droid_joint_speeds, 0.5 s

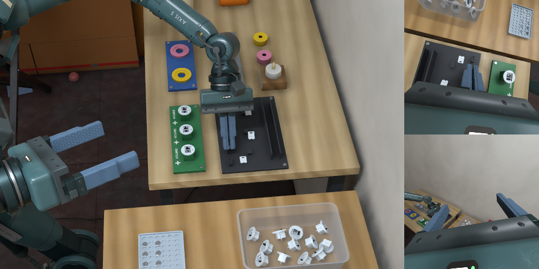R joints 55 74 -11 140 -104 51 15, 401 -185 1280, 81 58 -7, 56 -74 37, 110. L joints 80 51 -101 80 -59 52 -67, 533 212 838, 10 -57 -82, -98 -17 0, 3. Torso joints 374. Base. Camera 592 -748 1946, -8 66 -75, 100 9 -3

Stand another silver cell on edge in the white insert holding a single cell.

[0.00, 0.00, 0.00, 0.00, 0.00, 0.00, 0.00, 0.00, 0.10, 0.08, -0.06, 0.19, -0.12, -0.10, 0.29, 1.00, 0.000, 0.000, 0.000, 0.000]
